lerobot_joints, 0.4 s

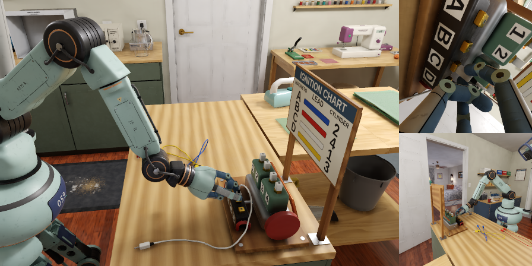R joints 22 40 110 -27 -41 15, 636 -191 947, 88 -6 -47, 47 -5 88, 18, tips 0 28 103, 11 0 144, -12 1 145. Torso joints 292. Base. Camera 452 -806 1514, 11 86 -50, 99 -13 -1
{"j1.pos": 21.8, "j2.pos": 40.4, "j3.pos": 110.0, "j4.pos": -26.5, "j5.pos": -41.0, "j6.pos": 15.3, "grip.pos": 13, "thumb_x.pos": 0.0, "thumb_y.pos": 28.3, "thumb_z.pos": 102.6, "index_x.pos": 11.2, "index_y.pos": -0.1, "index_z.pos": 144.0, "middle_x.pos": -11.8, "middle_y.pos": 0.8, "middle_z.pos": 144.8, "t1.pos": 292.3, "forward.pos": 0.0, "left.pos": 0.0, "turn_left.pos": 0.0}

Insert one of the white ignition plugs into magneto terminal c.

{"j1.pos": 21.8, "j2.pos": 40.4, "j3.pos": 110.1, "j4.pos": -26.5, "j5.pos": -41.0, "j6.pos": 15.2, "grip.pos": 27, "thumb_x.pos": 0.0, "thumb_y.pos": 28.5, "thumb_z.pos": 102.6, "index_x.pos": 24.2, "index_y.pos": 7.9, "index_z.pos": 142.0, "middle_x.pos": -24.8, "middle_y.pos": 8.8, "middle_z.pos": 142.8, "t1.pos": 292.3, "forward.pos": 0.0, "left.pos": 0.1, "turn_left.pos": 0.0}
